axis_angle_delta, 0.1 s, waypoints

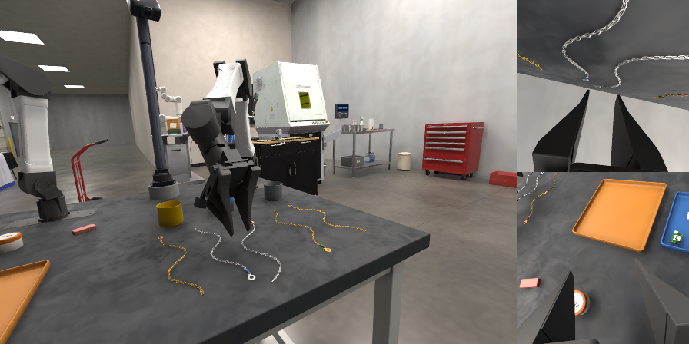R 305 -368 112, 64 51 -58, 60 -80 -5, 75. L 492 118 47, 71 13 -69, -20 98 -2, 32. Camera 890 -3 228, -91 38 -19, 39 92 -5

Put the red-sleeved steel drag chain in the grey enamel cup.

left position: 0.2 -0.1 0.1; rotation: -0.50 -0.87 0.00 0.6
